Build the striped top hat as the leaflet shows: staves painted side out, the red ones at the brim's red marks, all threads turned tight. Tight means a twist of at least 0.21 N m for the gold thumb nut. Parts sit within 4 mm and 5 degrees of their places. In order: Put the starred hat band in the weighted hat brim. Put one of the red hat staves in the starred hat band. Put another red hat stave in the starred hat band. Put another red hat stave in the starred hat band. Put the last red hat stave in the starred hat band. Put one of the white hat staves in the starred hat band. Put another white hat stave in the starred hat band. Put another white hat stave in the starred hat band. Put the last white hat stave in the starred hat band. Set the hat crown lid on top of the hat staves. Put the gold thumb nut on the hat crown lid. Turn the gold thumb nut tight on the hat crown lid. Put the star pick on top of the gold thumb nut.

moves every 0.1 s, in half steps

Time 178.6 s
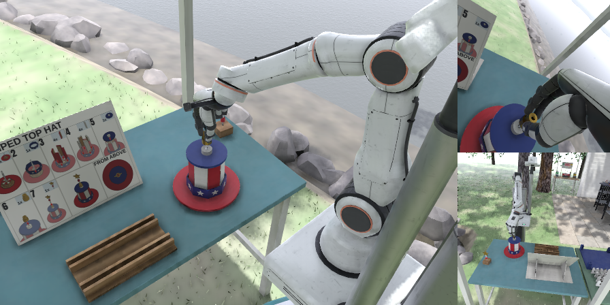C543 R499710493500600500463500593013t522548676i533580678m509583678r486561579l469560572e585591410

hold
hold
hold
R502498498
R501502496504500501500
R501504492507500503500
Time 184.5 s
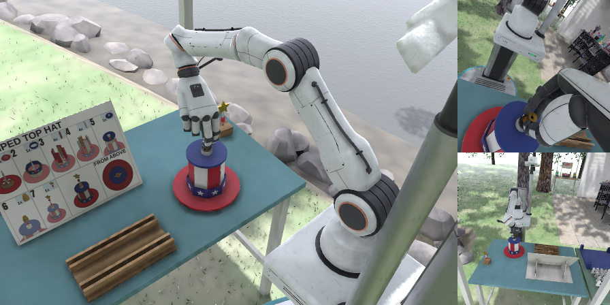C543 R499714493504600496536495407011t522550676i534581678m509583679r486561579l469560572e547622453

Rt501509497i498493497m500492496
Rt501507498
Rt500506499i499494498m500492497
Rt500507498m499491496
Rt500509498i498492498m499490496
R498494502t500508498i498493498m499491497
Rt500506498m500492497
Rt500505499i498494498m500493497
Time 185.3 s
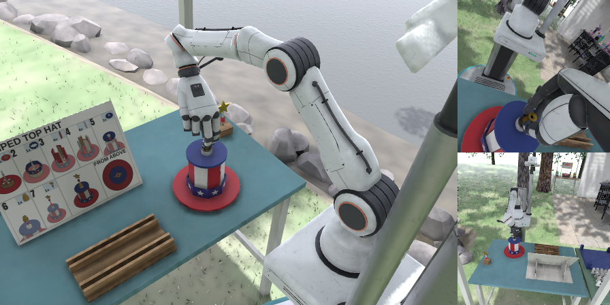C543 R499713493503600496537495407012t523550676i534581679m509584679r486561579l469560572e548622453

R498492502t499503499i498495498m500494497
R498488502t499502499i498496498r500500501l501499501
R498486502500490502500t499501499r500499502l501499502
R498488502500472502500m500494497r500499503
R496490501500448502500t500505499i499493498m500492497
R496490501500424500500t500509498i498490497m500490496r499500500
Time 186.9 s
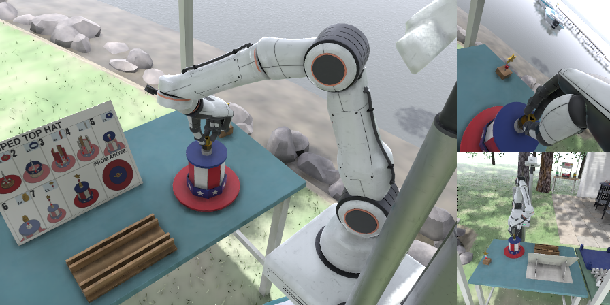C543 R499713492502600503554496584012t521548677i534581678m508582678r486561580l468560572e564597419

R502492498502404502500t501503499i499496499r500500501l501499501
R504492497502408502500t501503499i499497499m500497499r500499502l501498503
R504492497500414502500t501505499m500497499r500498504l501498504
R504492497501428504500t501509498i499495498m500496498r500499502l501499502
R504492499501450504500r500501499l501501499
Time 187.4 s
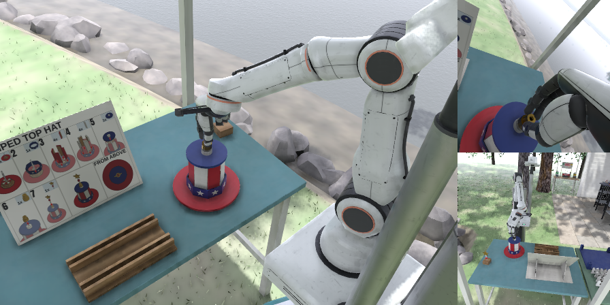C543 R499713492499600503475496597012t522548677i533581678m508582678r486559583l469558576e584592410

R502492500500474502500t500507498r500501497
Rr500501497l500501498
R500492500502498502500t499506498l500501498
hold
R502492500500500502500t499507498
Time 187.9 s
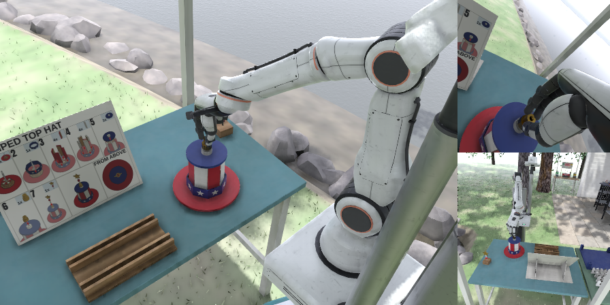C543 R499713492498600504463496593012t522548677i534581678m509581678r486561580l469559573e586591409

Rt500509497r499501499
Ri499494498
Rt500510497
Rm500495498
R502490498t500512497i498493498
hold
Rt500511497
Rt500509497
Rt500508498i499494498m500495498
R502492500t499506498i499495498m500496498
R503492504
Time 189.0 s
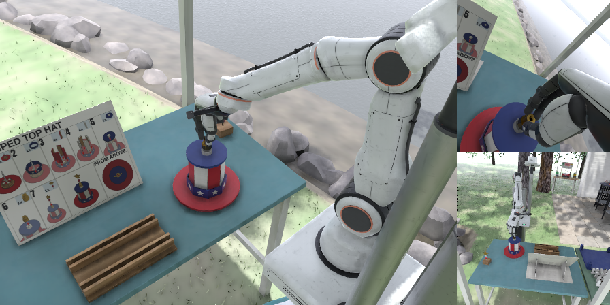C543 R499712492498600504463496593012t522548676i534580678m509582678r485561580l469560572e586591409

R501494506498500500500m500497498
R502496500500500500500m500498499
R504496501t500511497m500498499
R502496502500500500500
hold
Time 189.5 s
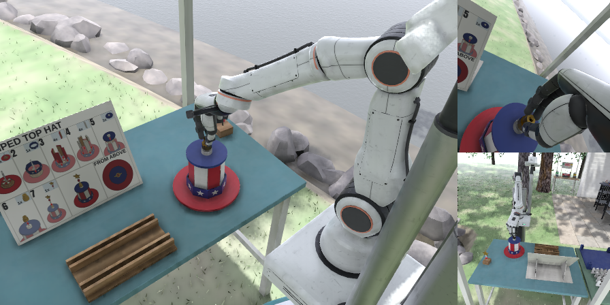C543 R499712492498600503464496593012t522547677i533579678m509581678r485561580l469560572e586591409

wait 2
R503494504
R503486504t500514496i499494498m500496498
R503480504
R503482504m500497499
Rt501512497i499498499m500497499
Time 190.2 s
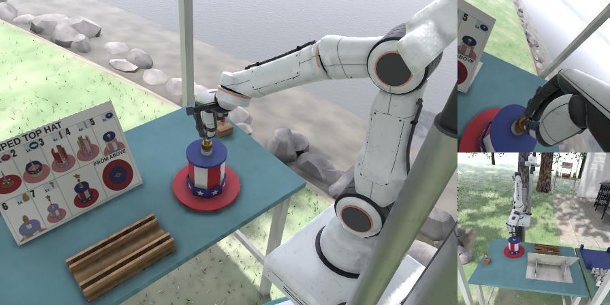C543 R499709493497600504464496593000t521555674i533574676m509578676r485561580l469560572e587591408

Rt501503500i500501501
Rt500495503i501508503m500505502r501497510l501497509
Rt500494503i501507502
hold
Rt500494502r500500503
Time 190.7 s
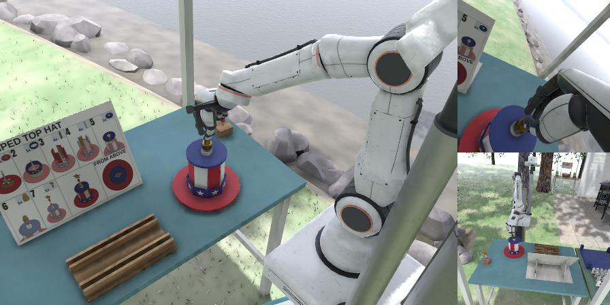C543 R499709493497600504464496593007t522553676i533581678m509582678r486558589l469557581e587591408

R502496500500500500500r499500503l500500502
Rt499493501l500500502
Rr500500503
Rr500499502l501499502
Rt500499500
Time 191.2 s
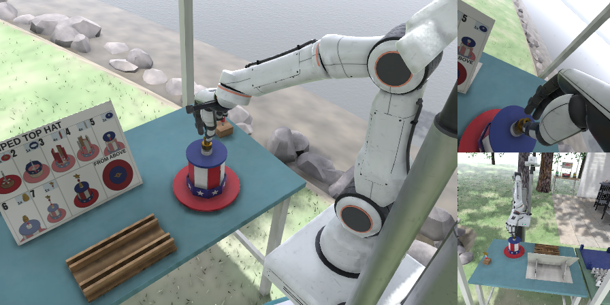C543 R499709493497600504464496593014t521547677i533582678m509582678r486558593l469556584e587591408

R502498500t500502499i500501500m500501500r500499501
Rt500497499i500507500m500507500
Rt500491499i500513500m500512500
Rt501489500m500511500
Rt501493500m500507500
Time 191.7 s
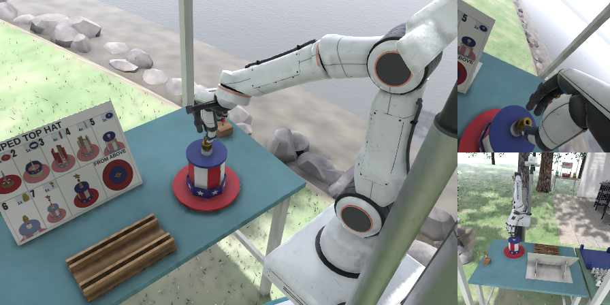C543 R499709493497600504463496593034t521538677i533594678m509594678r486557594l470555584e587591408

Rt500498500
hold
R502500500
R502506498498500498500
R503510495495500497500
R503510495
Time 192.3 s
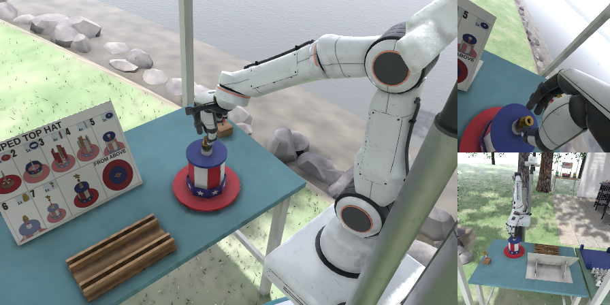C543 R499711493499600502463498593036t521538676i533595678m509595678r486557594l470555584e586591409

R502508498498500498500
R502510498495500497500
R502506498
hold
hold
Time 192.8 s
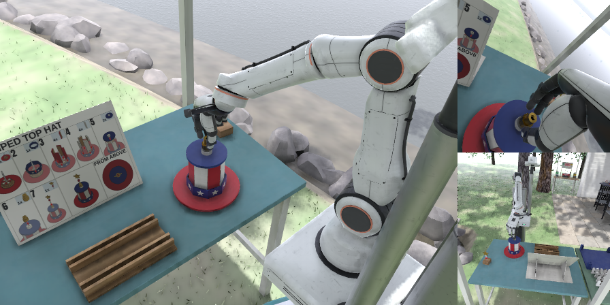C543 R499714492501600499464501593036t521538676i533595678m509595678r486557594l470555584e584592411

Rt500504500i500496500m500496500
Rt500510500i500491500m500490500
Rt500502500i500499500m500499500
Rt501505499i500498499m500498499r500500498l500500499
Rt500501500i500497500m500497500r500501500l501500500
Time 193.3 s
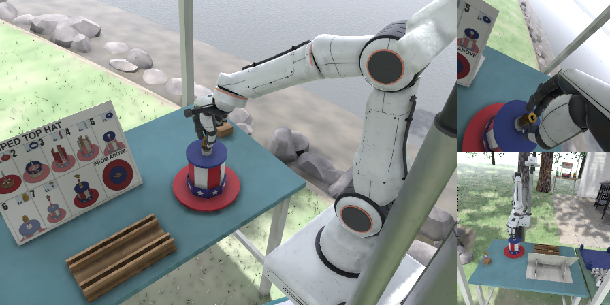C543 R499714492501600500463501593027t521543676i533591678m509591678r486557594l470555584e584592410

Rt500503500i500496500m500495500r500500501
Rt500502500i500497500m500496500r500500501
Rt500504500i500496500m500496500
Rm500497500
Rt500503500
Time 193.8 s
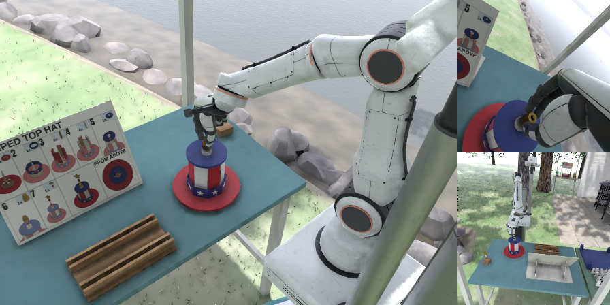C543 R499714492501600500463501593016t522547676i533584678m509584678r486557594l470555584e584592410

Ri500500499m500499499r500500499
Rt500505498i500499499m500498498r500500496l500500497
Rl501500496
Rt500506498i500497500m500496499r500500496
Rt500507498r500500496l501501496
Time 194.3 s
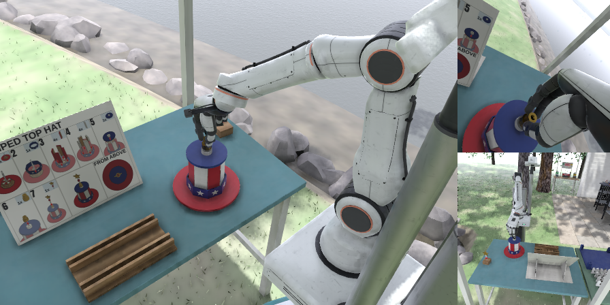C543 R499714492501600500463501593013t522549676i534583678m509584677r486557590l471555581e584592410

Ri499497499m500495499r500500496
Rt500508498r500501496l500501497
R502496500500506500500r500501496l500501497
R502496500500522500500r500501496l500501497
R504496499500542500500t501508498r499501496l500501497
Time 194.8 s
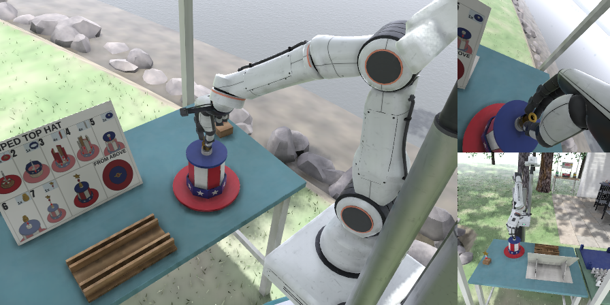C543 R499714492500600499475501597013t521549676i533583677m509583678r486558583l470557575e583592411

R502498500500568500500t501509498i500497499r499501497l500501497
R500498500500586500500t501510498i499496499m499495498r499501497
R500498500502594498500t501510497m499494498r500502498l500501498
R498498500499598496500i499496499l500501499
R498498500500604498500t502511497i499495499r500502499
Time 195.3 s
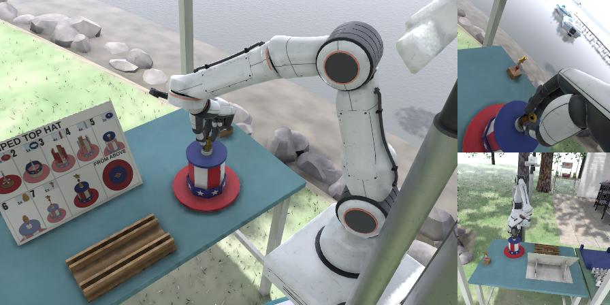C543 R499714492499600500557500582012t521549676i533583677m508583678r486560580l469559572e566596418

R500498502500608498500
R500498502498608498500
R500500502498608498500t502509498i500496499
R500500502498610500500t501507498i500497499m500495498
R500500502498610500500t501506498m500496498
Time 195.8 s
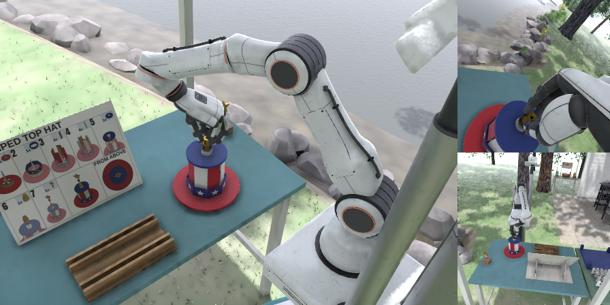C543 R498713492501600502600499492012t521550676i534583678m508583678r486560580l469559572e546611434

R501500504496608503500t501504499i499498499m500497499
R501500504496608503500t501503499r500500501l501499502
R503500504498600502500t501503499i499497499m500495498r500500502
R503500504499592504500t501505499i499496499
R502500502499572504500t501506499i499495499m500494498r499500499l501500500
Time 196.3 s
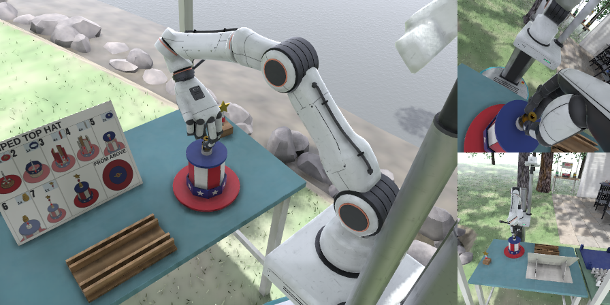C543 R498714493502600500552499414012t522550676i534583678m509584678r486560582l469558574e546620449

R502498502499546504500t501505499i499496499m500495499l500500499
R500498502499506504500t500502499i500499499m500499499r500500499
R500500502499468504500t500499500i500501500m500501500r501500501l500500501
R500500500501436504500t500498500i500502500m500502500
R500498498500414502500t499497500i500502500m500503500
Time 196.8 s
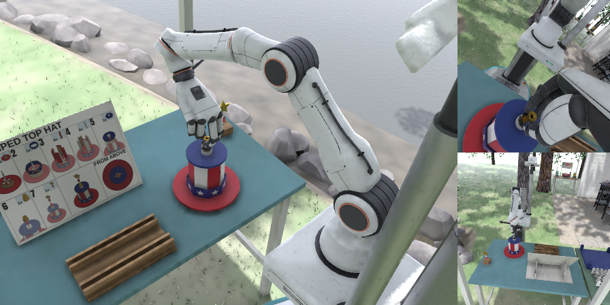C543 R498714493500600500568500426016t522549676i534587678m509585678r486560582l469559574e546620448

R502498498500400500500t500497500i500502500m500503500
R502498498500390498500t500494500i500505500m500507500r500499501l501499501
R502496498500388498500m500508500r500497504l501498505
R502496498500388498500t500496500m500508500r500496505l500499505
R504496497502388498500t500498500m500503500r499499508l500499505
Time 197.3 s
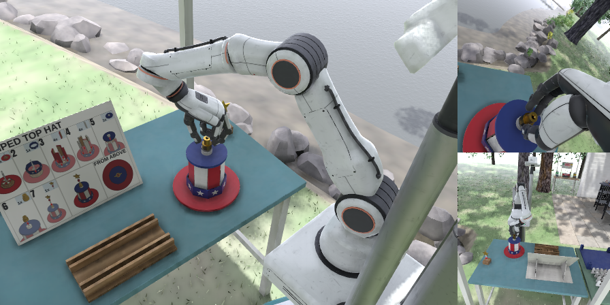C543 R498714492500600499598500520029t522542676i534592678m509594678r487556586l469557579e547610433

R504494497502390500500t500503500i500496499m500497500r499500508l501499506
R504494497500392500500t500505500i500494499m500490500
R503494495500392500500t500504500i500494500m500490500
R503496495500394500500t500503500i500496500m500495500r500500501
R506496497500398500500t500503500i500497500m500497500
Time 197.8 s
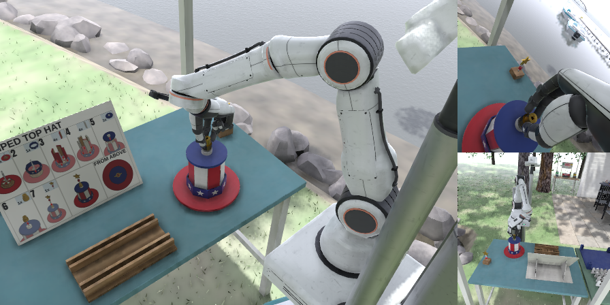C543 R499714492501600499535501594017t522546676i534585678m509585678r486557594l470556584e567596418

R506496497500402502500m500501500
R506496497500404502500t499500500i499500500m500499500
R506494499501422504500t500504499i499498500m500498499r500500498l500500499
R506494499501446504500t500508497i499496499m500495498r500500496l501500496
R504496499503484504500t501511497i499495498m500495498r500500496
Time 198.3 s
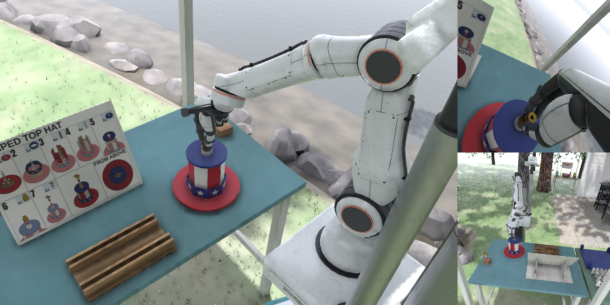C543 R499714492501600499467501594013t522549676i533583678m509583677r486557591l470556582e583592411

R502496500502522502500t501511497i499494498m500494498r500500496l501501496
R500496500500556500500t500509498m500495499r500500496l501501496
R500496500500580500500m500495498r500501496
R498496500500594500500t501510497m500495498r500501496l500501497
R498498500500598498500r500501496l500501497
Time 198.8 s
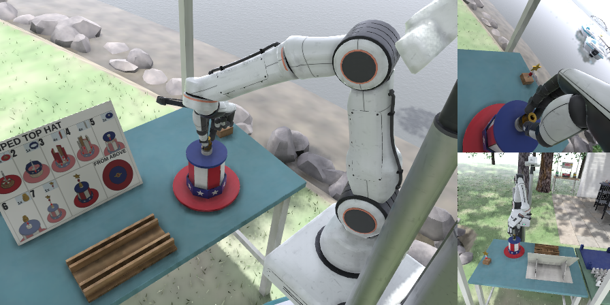C543 R499714492499600500533500595013t521549676i533582678m509583678r486557585l470557576e573594415

R498498500500602498500r500501496l500501497
R498498500500604498500
R498498500498606498500r499501497l500501498
R498498502498610498500
R498498502498610500500
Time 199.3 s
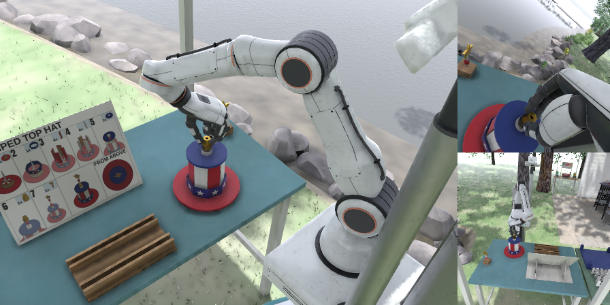C543 R499714492500600501598499521013t521549676i533583678m509584678r486558581l469559573e550607429

R501498504498608500500m499494497r500502499l500501499
R501498504498608500500
R501500504498610502500
R503498504499604504500
R503498504499598504500
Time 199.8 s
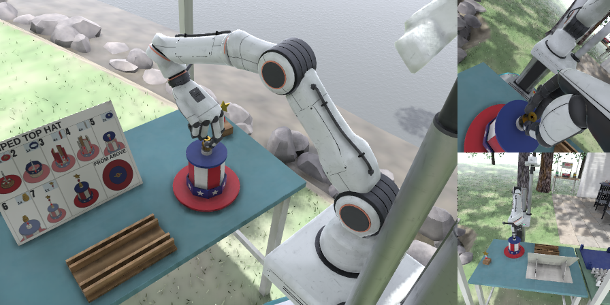C543 R498714493502600501569500428012t521550676i533583678m508583677r486560580l469560572e544619446

R503498504499582504500
R503498504497558505500t502508498r499501499
R500498502499524504500t501504499i500497499m500497499r500501500
R500498502499484504500t499500500i500501500m500501500r500499500
R500498500499448504500t500499500r500499500
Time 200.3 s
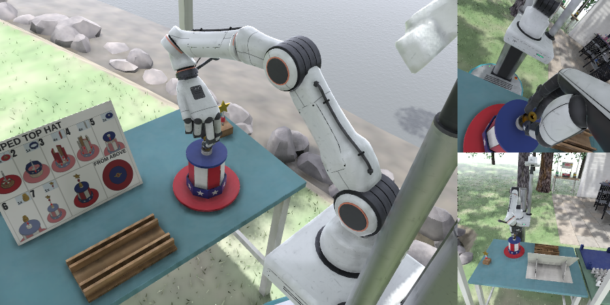C543 R498714493501600500550499414014t522549676i534585678m508584678r486560580l469560572e548620450

R500498500498422502500t499498500i499501500m500502500
R500496498500404500500t500497500i500502500m500502500
R500496498500392500500t500496500i500503500m500504500
R500496498500390500500t500495500i500506499m500507500r500499503l500499502
R501496496500388498500t500495501i500505500m501506500r500498508l501497507
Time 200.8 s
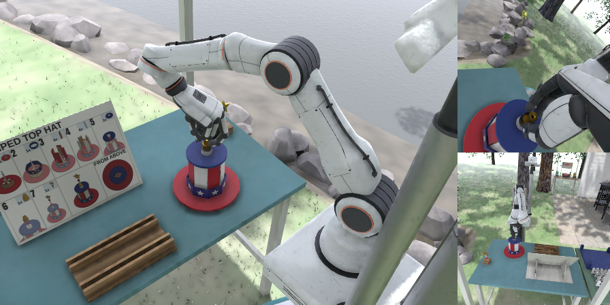C543 R498714493500600499599500490025t521544676i533590678m508590678r486559581l468559573e545615439

R503496495500388498500l501498505
R504494497500390500500t500499500m501500500r500499511l501498507
R504494497500388500500t500506500i500495500m500496500l501498507
R503494495502390500500t500506500
R503496495502394500500t500504500i500495500m500495500
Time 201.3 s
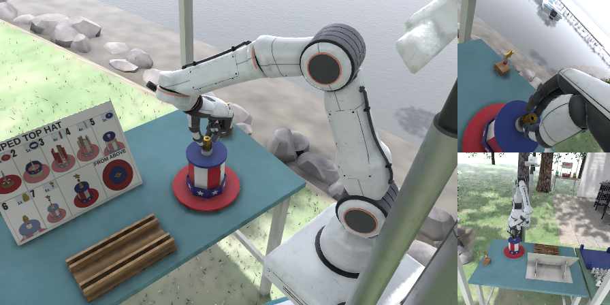C543 R499714492501600499559500581020t521547677i534588678m509589678r486557594l470555584e560599421

R504496497500396500500t500504500i500495500m500495500
R506496497500400502500i500496500m500495500
R508496497500404502500t500501500i500499500m500501500
R508496497500416502500t500505498i500499499m500500499r500500498l500501499
R506494499500436502500t500509497i499498498m500498498r500500496l501501496
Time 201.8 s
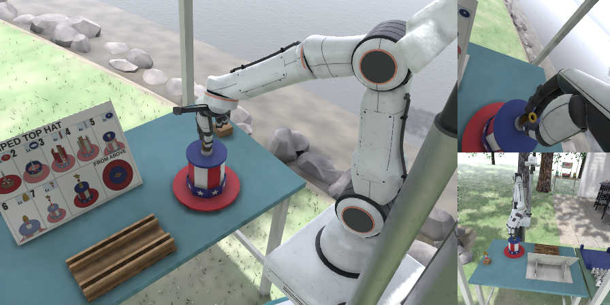C543 R499714492502600499476501597016t522548676i534585678m509586677r486557593l470556584e581592412

R504494501500458502500t501511496i499496498m500496498r500500496
R502494502501480504500r500500496l501501496
Rt499510497i499495499m500496499r500500496l501501496
Rr500500496
Rr500501496l500501497
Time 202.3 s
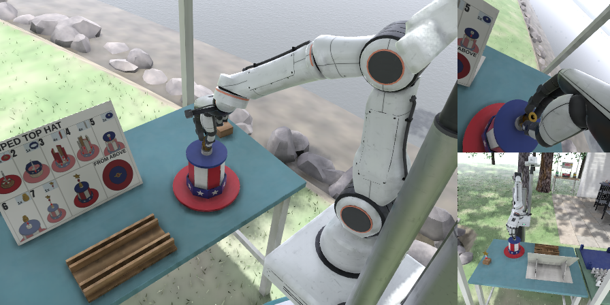C543 R499714492500600500463500593013t523549676i533583677m509584677r486557586l470557578e584592410

R502494502500508500500r500501496l500501497
R503496504500526500500r500501496l500501497
R503496504502548500500
R503496504502572500500i500497499r499501497l500501497
R500496502500590498500
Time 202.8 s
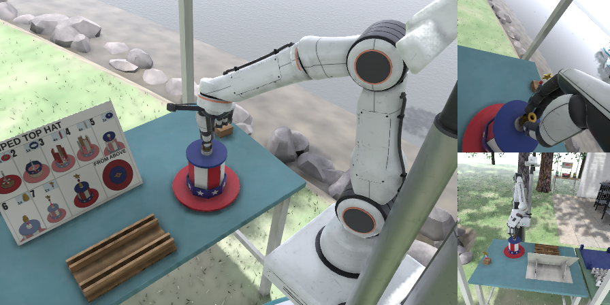C543 R499714492499600500507500600013t520549676i533583677m509583676r486559581l469559573e579593413

R498496502500596498500m500499499r499502498
R498498502500600498500t503511497
R499498504500602498500t504512497i499497499m499498499r500502499
R499498504500608498500r500502499
R501498504498610498500t505512497
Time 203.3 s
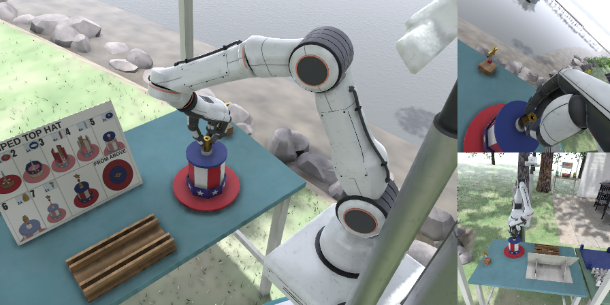C543 R499714492500600501588500548012t519550676i533583677m508584676r486561580l469559572e556602424

R501498506498608498500
R501500506498608500500m500497499
R503500506498608500500i499496499
R503500506498610500500m500495499
R503500506498606502500
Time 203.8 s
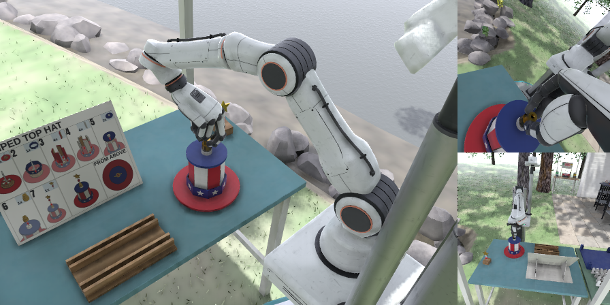C543 R498714493502600501586499449012t520551676i533584678m508585677r486561579l469559572e543617442

R505500505499600504500
R505500505499590504500
R505500503499566504500
R503498504499538504500t503506499i499496499m500496499
R502496502498500502500t500501500i500499500m500499500
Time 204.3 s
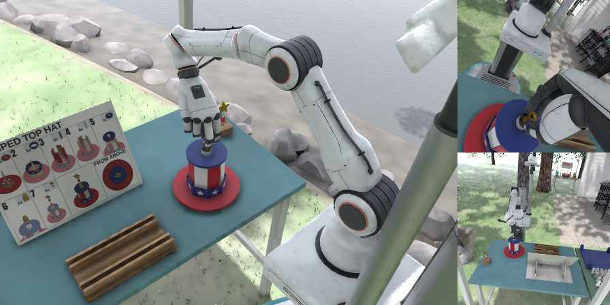C543 R498714493501600500541499409012t521552676i533585678m508585678r486561579l469559572e548620451

R502496502498464502500t500499500i500501500m500501500
R502498500500432502500t499498500m500502500
R502498500500410502500t499498500i500501500m500502500
R500496498500398500500t499497500i500502500m500502500
R499496496500392498500t500493500i500505500m500505500r500499502l500499502
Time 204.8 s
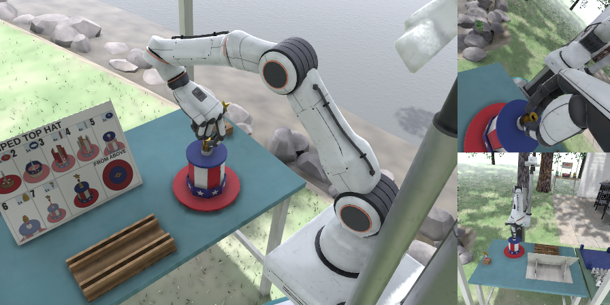C543 R498714493499600500593501463019t520548676i533587678m508589678r486561580l469559572e544617443

R501496496502390498500t501493500i500505500m501506499r500500505l501496504
R503496495502390498500r500498505l501497507
R503494495500392498500m501501500r500497509l501499505
R503496495500390498500t500504501i500495500m500496501r500497510l501500508
R503496495502390498500m500490501
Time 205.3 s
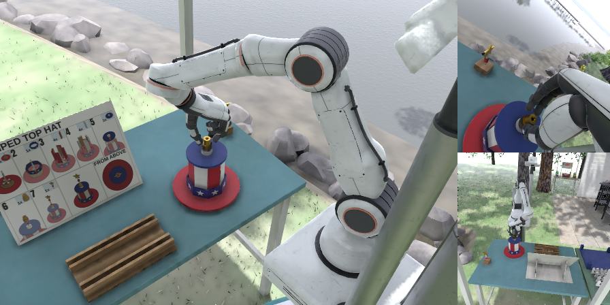C543 R499714493500600499579500562025t521544677i534589678m509591678r486557592l470556582e554603426

R503496495502392500500t500504500i500494500m500495500
R505494495500396500500t500505500i500495500m500494500l500500502
R505496495500400500500t500504499i500498499m500499499
R508496497500402502500t500508498i500498499m500497499r500500497l500500498
R508496499500408502500t501512496i499497498m499497497r500500496l501500496
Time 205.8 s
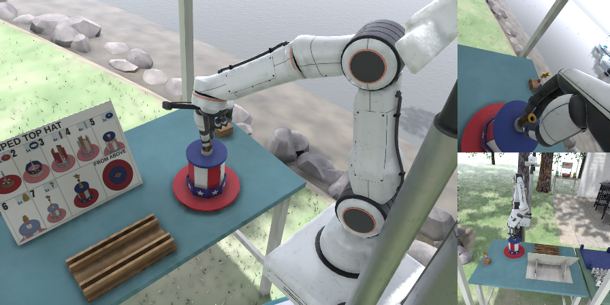C543 R499714492502600499494501600015t522547677i534584677m509584677r486557592l470556583e577593414

R508496501500428502500t501512496i499496499m499496498r500500496l501501496
R506496501501452504500t500512497i499496499r500500496l501501496
R504494501501492504500t498511497r500500496l501501496
R504496501500530502500r500500496
R502496502502562500500i499495499r500501496l500501497
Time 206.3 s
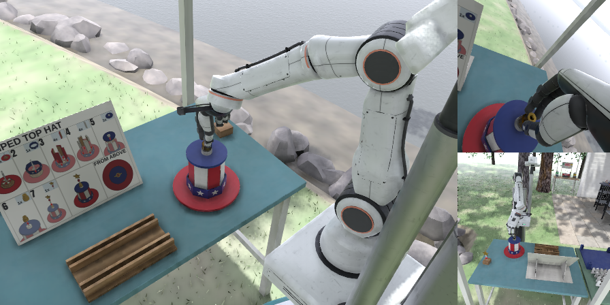C543 R499714492500600499483501599012t522549676i533583677m508582676r486557586l470557577e582592411

R500496502502584500500r500501496l500501497
R500498502502596500500r500501496l500501497
R500498502500600498500t502512497r499501496l500501497
R501498504498604498500
R501498504498606498500
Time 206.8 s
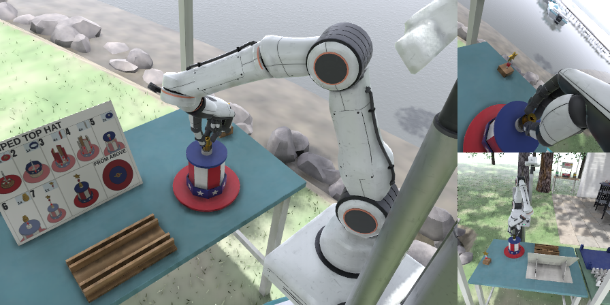C543 R499714492499600500569500572012t520549677i533582678m508583676r486558581l469559573e563598420

R501498504500608498500t503511497i500498499m501499500r500502499l500501499
R501498504498610498500t503510497r500502499
R501500504498610498500t504509497r500502499
R501500506498608500500
R503500506498608500500m500496499
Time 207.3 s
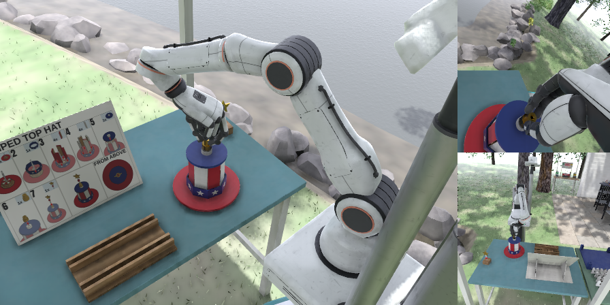C543 R498713492501600501597500476012t520550676i534583678m509585677r486560580l469560572e545613437

R503500506498608502500t504509497i499495498m499495498
R503500506498602502500
R505500505498594502500m500494498
R505500503499576504500t503508498
R505498503499554504500t502507498m500495498
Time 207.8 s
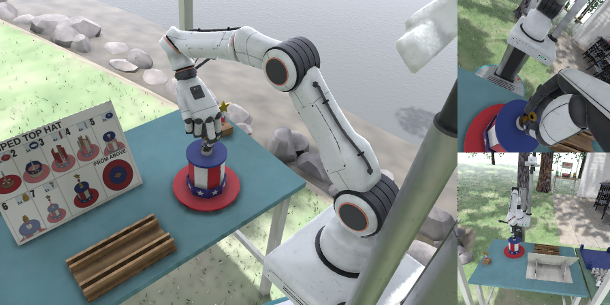C543 R498714493502600500545499411012t522551675i534584677m509585677r486560580l469560572e547620450

R503498504499516504500t501503499i499498499m499498499
R502498502501478504500t499500500i500501500m499500500
R502498500500442502500t500499500i500501500m500501500
R500498500500418500500t500498500i500501500m500502500
R500498498500402500500t500497500i500502500m500503500
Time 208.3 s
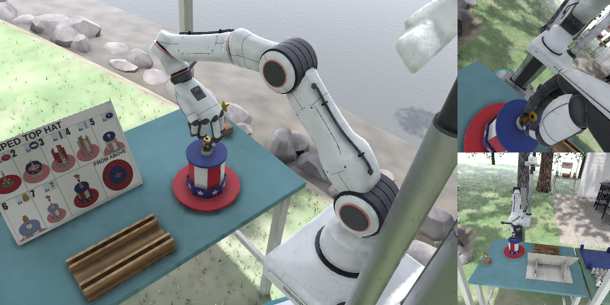C543 R498714493500600500578500437016t522550675i534586678m508587677r486560580l469560572e545620447

R502498498500394498500t500495500i500504500m500505500r500500501l500500501
R502496498500390498500t500494501i500505500m501505500r500497504l500500504
R501496496500390498500t500494501r500497509l501497507
R503496495502388498500m501501501r500499506l501496508
R503496495502390498500t500501500i500499500r500499510l501497509
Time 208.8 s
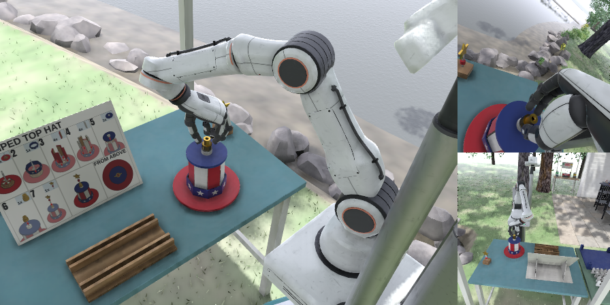C543 R499714493500600500593500536029t521542676i534591678m509593678r486558588l469556580e549608431

R503494495500390498500t500505500i500496500m500493500
R503494495500390500500m500494500
R505496495500394500500t500504500i500496500m500494500
R505496495500398500500t500499500i500496500m500496500
R506496497500402502500i500496500
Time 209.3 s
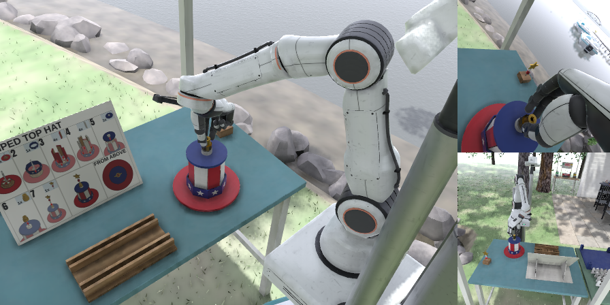C543 R499714493501600499519501598019t522545677i534585678m509585678r486557594l469556585e570595416

R508496497500406502500t499504499i499500500m500499499r500500499l501500499
R508496497500420502500t500509498i499499499m500498499r500501496l501500496
R506496499501440504500t501514497i499497499m499495498r500500496
R504496501503464504500r500500496l501501496
Rt500512497i500496499r500500496l501501496
